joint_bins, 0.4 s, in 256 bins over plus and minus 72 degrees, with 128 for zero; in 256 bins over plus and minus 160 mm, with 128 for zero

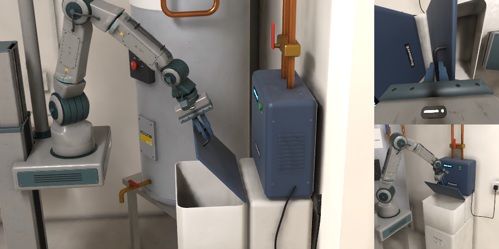R joints 56 15 33 119 4 26 -118, 518 -186 966, 42 -1 -91, -91 1 -42, 10. Torso joints 460. Camera 420 -2010 1725, 2 93 -37, 100 -3 -3

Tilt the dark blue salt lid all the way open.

124 130 126 122 124 133 133 50 128
